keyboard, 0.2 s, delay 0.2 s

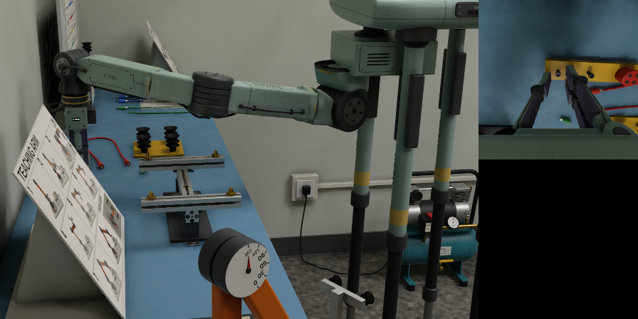R -397 552 1637, 0 100 0, -20 0 98, 26. Base. Camera 1452, 0 32 95, 100 -1 0

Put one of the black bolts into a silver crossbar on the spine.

> x26
